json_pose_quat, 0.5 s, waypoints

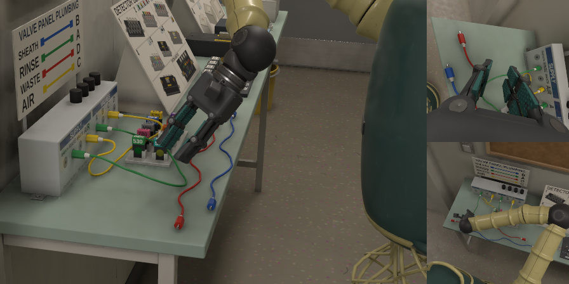R 548 177 106, 54 34 -77, 81 -45 37, 34. Camera 295 1387 628, 14 -91 -38, -99 -17 4
{"arm": {"position": [0.548, 0.177, 0.106], "rotation": [0.010, 0.783, 0.523, 0.336], "gripper": 0.034}}

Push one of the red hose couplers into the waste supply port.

{"arm": {"position": [0.507, 0.255, 0.075], "rotation": [0.117, 0.695, 0.689, 0.169]}}
